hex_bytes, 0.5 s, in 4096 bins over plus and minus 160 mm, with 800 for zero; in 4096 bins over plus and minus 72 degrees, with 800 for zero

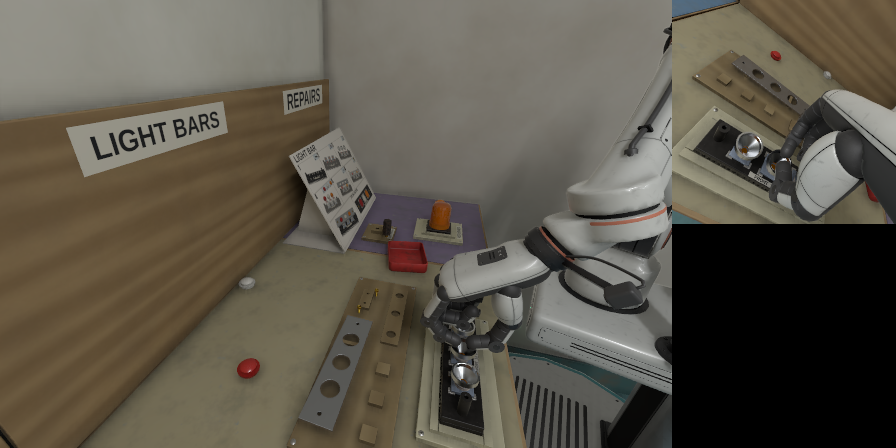R 203 413 374, -1 100 -1, -95 0 32, 0, tips 24 52 153, 26 80 155, 9 61 105, -14 57 94, -30 55 85. Base. Camera 471, 0 45 89, 100 0 0

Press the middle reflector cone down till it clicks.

7F97F987E800800800FFF80882D7E48077CA7DD8027FE7BC8017FF7D18088117C9800800800
